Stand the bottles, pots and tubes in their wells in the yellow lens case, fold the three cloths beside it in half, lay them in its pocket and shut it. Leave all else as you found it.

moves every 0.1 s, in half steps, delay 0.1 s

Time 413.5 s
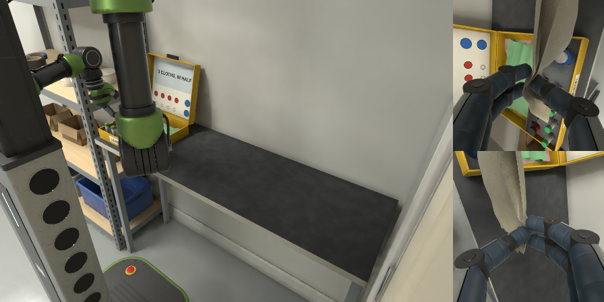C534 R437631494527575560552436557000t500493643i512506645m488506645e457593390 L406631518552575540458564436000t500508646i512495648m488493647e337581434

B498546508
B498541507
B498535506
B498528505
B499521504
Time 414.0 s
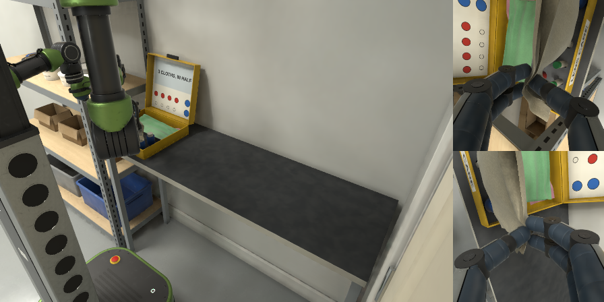C534 R415631509525575561550436559000t500493643i512506645m488506645e438593405 L383631531551575542459564435000t500508646i512495648m488493647e317581446

B499514502
hold
hold
hold
hold
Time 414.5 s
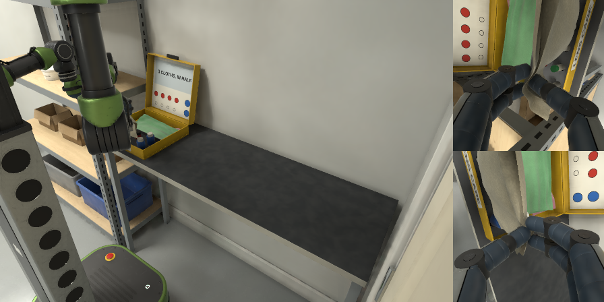C534 R409631512524575561549436559000t500493643i512506645m488506645e433593408 L377631535551575542460564435000t500508646i512495648m488493647e311581449

hold
hold
hold
hold
hold
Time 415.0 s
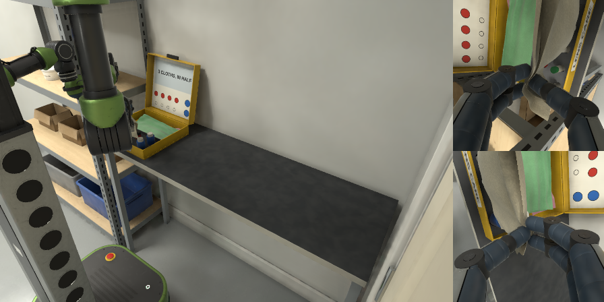C534 R409631512524575561550436559000t500493643i512506645m488506645e433593409 L378631535551575542460564435000t500508646i512495648m488493647e311581449

hold
hold
hold
hold
hold
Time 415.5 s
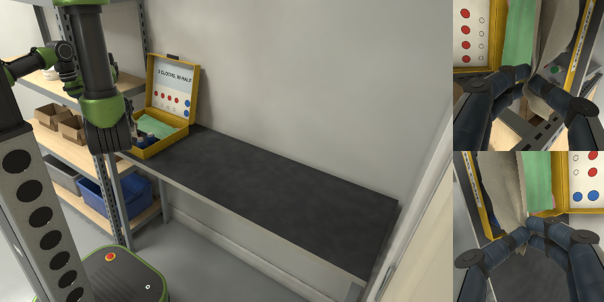C534 R409631512524575561550436559000t500493643i512506645m488506645e433593409 L378631534551575542460564435000t500508646i512495648m488493647e311581449

hold
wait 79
R502502501 L502502501
R503504503 L503504503
R505508509499500502500 L505506509499500502500
R509510515497500501500 L509510515497500503500
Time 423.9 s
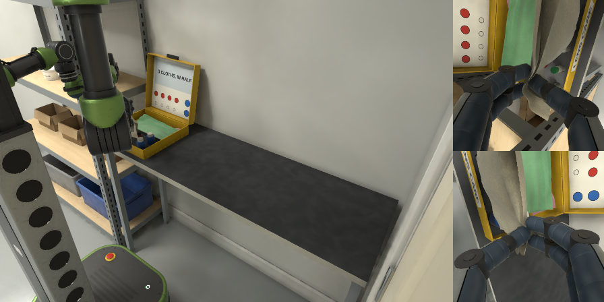C534 R410632512524575561550436559000t500493643i512506645m488506645e433593409 L378631535551575542460564435000t500508646i512495648m488493647e311581449

R512516521497500503500 L512514521
R515520525495500502500 L514520526494500504500
R517524530494500504500 L516524532494500504500
R520526533494500504500 L519526535494500504500
R521526536494500504500 L521526536493500506500
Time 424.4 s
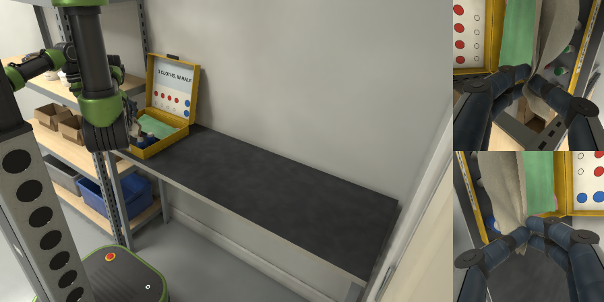C534 R412635517523578559551439561000t500493643i512506645m488506645e431594412 L381635540549578540458561433000t500508646i512495648m488493647e315585455

R524528535494500504500 L521526536493500506500
R524528535493500506500 L522526534493502506500
R524528535493498506500 L524526535493502506500
R524526535493498506500 L524526535493500506500
R524526533493500506500 L524526535493500506500
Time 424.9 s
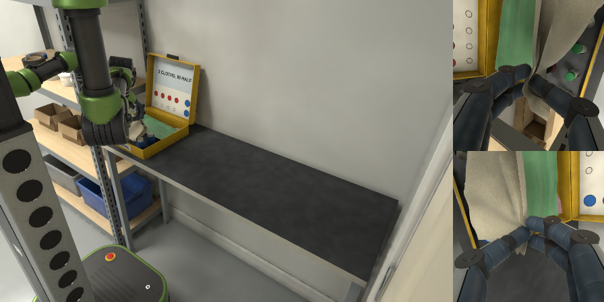C534 R417641525520581555553444564000t500493643i512506645m488506645e428595420 L385641547546581535456556430000t500508646i512495648m488493647e321590465

R524526533493500506500 L524526535493500506500
R524526533493500506500 L524526533493502506500
R524526533493500506500 L524524533493502506500
R524524533494498504500 L524524533493500506500
R525522531494498504500 L525522531493500506500
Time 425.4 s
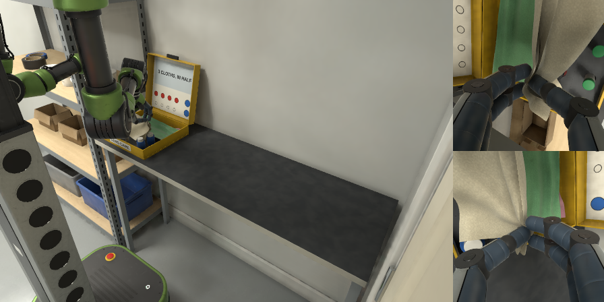C534 R422647532516585551555449567000t500493643i512506645m488506645e427595428 L390646554543585531453551428000t500508646i512495648m488493647e327593476

R523522530494500504500 L523522530
R523520530494500504500 L523522530496500505500
R522522528494500504500 L522520530496500505500
R523520530 L522520530494502504500
R522520528496500505500 L522520530494502504500
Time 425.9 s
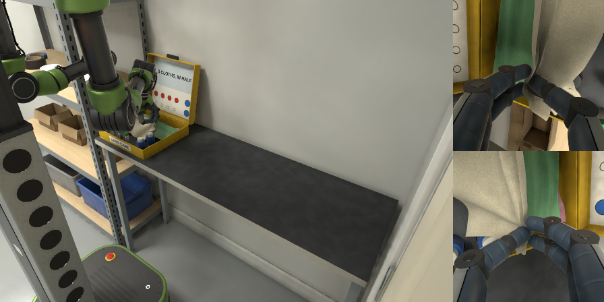C534 R426652538514587547555454569000t500493643i512506645m488506645e427595437 L395651561540587528451546426000t500508646i512495648m488493647e333595485

R522520528496500505500 L522520530
R522520528494500504500 L522520528497500503500
R521520527 L521520527496500505500
R521518527497500503500 L521518527496500505500
R520520524497498503500 L519518526496500505500
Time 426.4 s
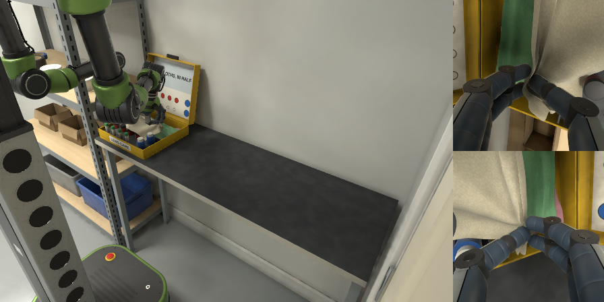C534 R431656544511589544556458571000t500493643i512506645m488506645e428593446 L399656567538589524450542424000t500508646i512495648m488493647e339595493

R521518525496498505500 L520518524497500503500
R520518524 L520518524497500503500
R520518524495500502500 L520516524497500503500
R518518524495500502500 L518516524497500503500
R519518522495500502500 L516516523497500503500
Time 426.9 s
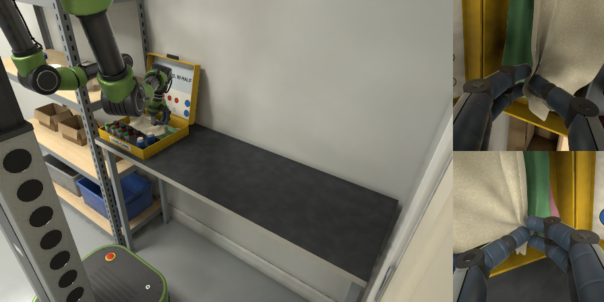C534 R435660550509591541557461573000t500493643i512505645m488506645e430591454 L403660572536591522449539423000t500508646i512495648m488493647e344594501

R517516521496500505500 L517518521494502504500
R516516518 L515516520
R516516518497500503500 L515516520497500503500
R516516518497500503500 L514516517497500503500
R514514517497500503500 L514514517497500503500
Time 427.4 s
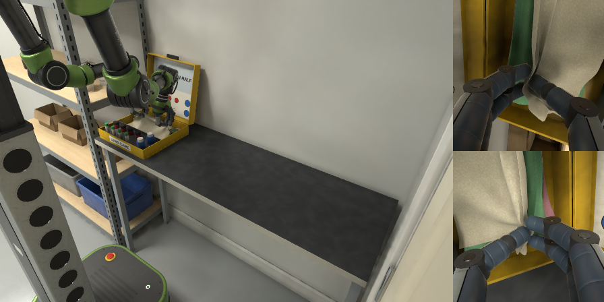C534 R438664555507592539558465574000t500493643i512505645m488506645e432588461 L406663577534592518448535422000t500508646i512495648m488493647e349593508

R512514517497500503500 L513514515497500503500
R511514514497498503500 L513512515497500503500
R511512514 L511512514
R510510511497500501500 L509508513
R508508510497500501500 L507508510499500502500
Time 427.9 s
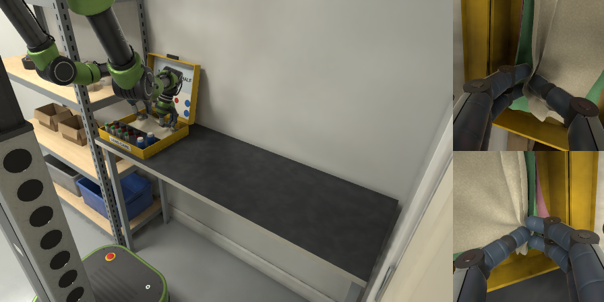C534 R441667558505593536558468575000t500493643i512505645m488506645e434585469 L409667581533593516447532421000t500508646i512495648m488493647e353591514

R507506508 L506504507
R506504505 L505504504497500501500
R505502502 L505502504
hold
R502500501 L502500501
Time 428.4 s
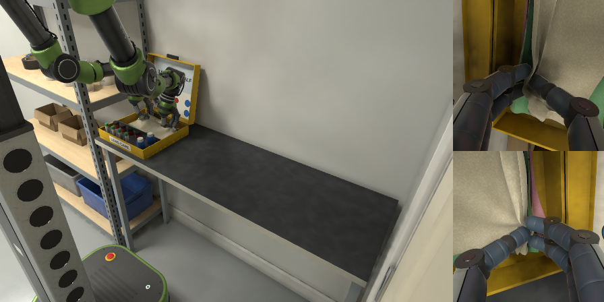C534 R442669560505593535558469575000t500493643i512505645m488506645e435583473 L410668582532594515447531421000t500508646i512495648m488493647e355590517

hold
hold
R499498497
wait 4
R500498496 L500498496
hold
hold
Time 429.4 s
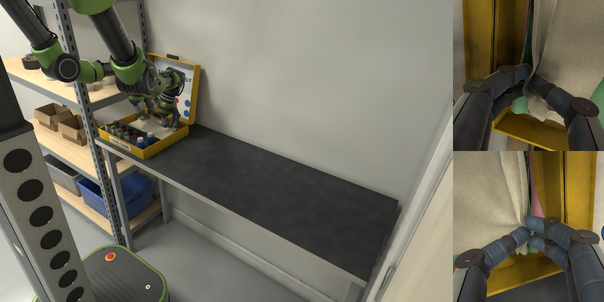C534 R442669560505593535558469575000t500493643i512505645m488506645e435582473 L410668582532594515447531421000t500508646i512495648m488493647e355589518

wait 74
Rm500490496 Li500508496m500507497
Rt500503498i500498499m500496498 L501498498t500497497i500502497m500501498
R501498498t500492501i500509501m500507500 Lt500507499i500491499m500492499
Rt500485503i500515502m500514501 Lt500513500i500485500m500487500
Rt500485503i500515502m500515502 Lt500514500i500485500m500487500
Rt500491501i500509501m500510501 Lt500508500i500491500
